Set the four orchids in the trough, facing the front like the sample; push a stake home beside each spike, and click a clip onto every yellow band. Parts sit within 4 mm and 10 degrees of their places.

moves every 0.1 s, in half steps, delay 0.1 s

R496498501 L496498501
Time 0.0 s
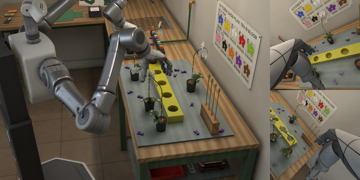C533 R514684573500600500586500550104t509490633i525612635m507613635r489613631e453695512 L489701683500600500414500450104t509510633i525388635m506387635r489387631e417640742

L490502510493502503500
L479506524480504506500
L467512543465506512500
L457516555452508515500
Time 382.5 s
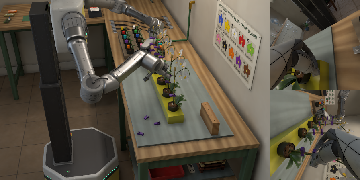C533 R539740667568570519474499596000t519543620i518566623m507548567r489547560e444706581 L513773779514598485578499563000t519454620i520445621m507451567r489453560e461702849

R492502500t503521491i504479490 L499518502t503473486
R481502499t503523489i503477488 Lt503473486
R472500497t504526486i502474485 Lt503473487
R472498497t504526486 Lt503473487
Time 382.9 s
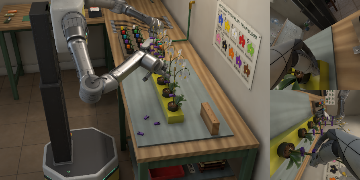C533 R537740666569570519474499597000t519543621i520566623m507548567r489547560e442705580 L513773779514598485578499563000t519454620i520445621m507451567r489453560e461702849

Rt504525487i504477487 Lt503473487
R494498502t503520490i502482491m500501499r500500499 Lt503473487
Rt503515493i502487494 Lt503473487
Rt503517492i503485493 Lt503473487
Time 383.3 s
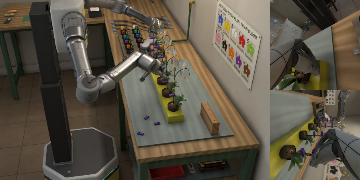C533 R534740666569570519474499597000t518543621i518566623m507549567r489547560e440704579 L513773779514598485578499563000t519454620i520445621m507451567r489453560e461702849

Rt503519491i503483492m500500501 Lt503473487
Rt503515493i502487494 Lt503473487
Rt503512495i502489496 Lt503473487
R497498503r500500501 Lt503473487
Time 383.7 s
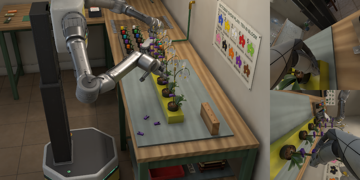C533 R534740666569570519474499597000t518543622i518566624m507549567r489547559e440704579 L513773779514598485578499563000t519454620i520445621m507451567r489453560e461702849

Ri502489495 Lt503473487
Lt503473487
Lt503473487
Rt502510496i501490496 Lt503473487
Rt501504499i501496499 Lt503473487
Rt500499500i500501500 Lt503473487
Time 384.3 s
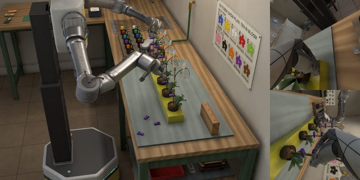C533 R534740666569570519474499597000t518543622i518567624m507549567r489547560e440704579 L513773779514598485578499563000t519454620i520445621m507451567r489453560e461702849

Lt503473487
Rt500499500 Lt503473487
Rt500499500i500500499 Lt503473487
Rt500498500i500502500 Lt503473487
Rt499492499i499506499m500499503r500499503 Lt503473487
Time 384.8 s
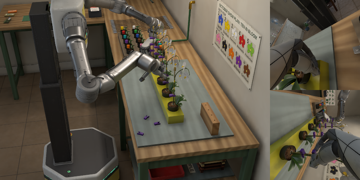C533 R534740666568570519474499597003t518540622i518569624m507549567r489547560e440704579 L513773779514598485578499563000t519454620i520445621m507451567r489453560e461702849

Rt498489500i499506500m500498507r500499505 Lt503473487
Rt499492500i500503499m500498508r500499506 Lt503473487
R496498501i500499500m500499508r500499506 Lt503473487
R479494499t500499500m500500506r500499505 Lt503473487
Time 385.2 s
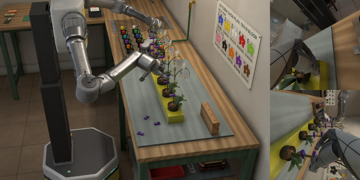C533 R534740666568570519474499596014t516531622i518574624m507547575r489546566e440704579 L513773779514598485578499563000t519454620i520445621m507451567r489453560e461702849

R459488494i500498500r500498504 Lt503473487
R451494478500498500500r500499503 Lt503473487
R451506457m500500501r500499502e440464477 Lt503473487
R460530428501498502500e432464479 Lt503473487
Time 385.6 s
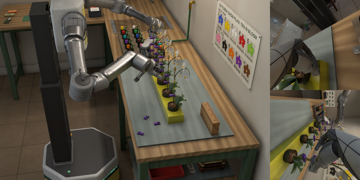C533 R524739660568570520473499596013t516530622i518572624m507547580r489544571e430697574 L513773779514598485578499563000t519454620i520445621m507451567r489453560e461702849

R469552405501496502500e432476485 Lt503473487
R479570396 Lt503473487
R485580396 Lt503473487
R494588398498498499500 Lt503473487
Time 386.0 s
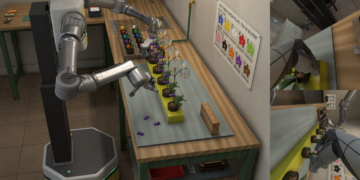C533 R519750642568570522471498596013t516530622i518572624m507547580r489543571e419695573 L513773779514598485578499563000t519454620i520445621m507451567r489453560e461702849

R501592401 Lt503473487
R507590409 Lt503473487
R508584419496500501500 Lt503473487
R506570445e516532514 Lt503473487
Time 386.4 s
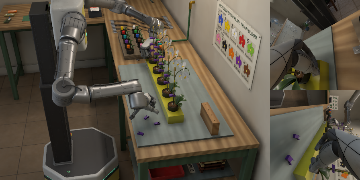C533 R519769622568570522470499595013t516530622i518572624m507547580r489543571e413706577 L513773779514598485578499563000t519454620i520445621m507451567r489453560e461702849

R504554470497500503500 Lt503473487
R503530489 Lt503473487
Lt503473487
Lt503473487
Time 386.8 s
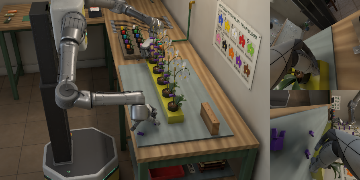C533 R520779616567571522470500595013t516530622i518572624m507547580r489543571e415712579 L513773779514598485578499563000t519454620i520445621m507451567r489453560e461702849

R499498502500500500500 Lt503473487
Lt503473487
Lt503473487
R501498502 Lt503473487
Lt503473487
R501498502 Lt503473487
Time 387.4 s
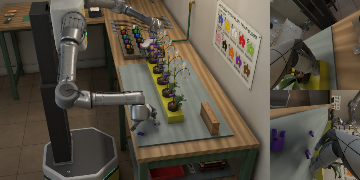C533 R520778616567571522470500595013t516530622i518572624m507547580r489543571e415712579 L513773779514598485578499563000t519454620i520445621m507451567r489453560e461702849

R502498501 Lt503473487
Lt503473487
Lt503473487
Lt503473487
Lt503473487
R499502502 Lt503473487
R499510502500498500500 Lt503473487
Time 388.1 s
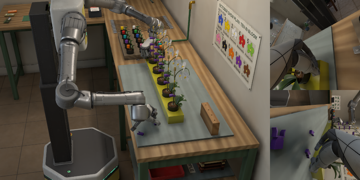C533 R521778616567571522470500595013t516530622i518572624m507547580r489543571e415712579 L513773779514598485578499563000t519454620i520445621m507451567r489453560e461702849

R496520501498496501500 Lt503473487
R496524501 Lt503473487
R497524503 Lt503473487
R499516502 Lt503473487
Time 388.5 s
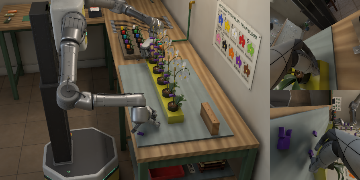C533 R520782615567571523468500595013t516530622i518572624m507547580r489543571e416714581 L513773779514598485578499563000t519454620i520445621m507451567r489453560e461702849

R501508502 Lt503473487
Lt503473487
Lt503473487
Lt503473487
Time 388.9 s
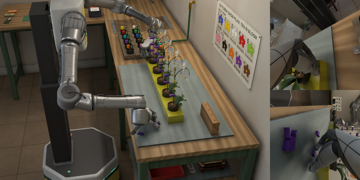C533 R520784616567571523468500595013t516530622i518572623m507547580r489543571e416716581 L513773779514598485578499563000t519454620i520445621m507451567r489453560e461702849

Lt503473487
Rt500503500i500497500 Lt503473487
Rt501504500i501496500 Lt503473487
Rt501505500 Lt503473487
R500502500t501504500i501496500 Lt503473487
Rt501504500i501495500 Lt503473487
Rt501504500 Lt503473487
